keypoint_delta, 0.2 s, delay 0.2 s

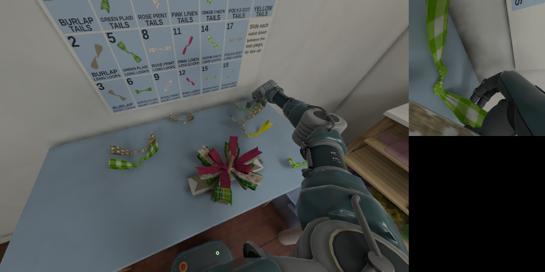R 346 515 720, 53 82 22, -37 -1 93, 35, tips 15 19 125, 23 69 126, 6 69 125, -10 41 61, -21 40 55. Base. Head -17 49. Camera 1406, 0 75 66, 100 0 0

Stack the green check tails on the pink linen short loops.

R500478500495500515506500486t502525494i499489497m500488496r500501496l500501497 B500500500
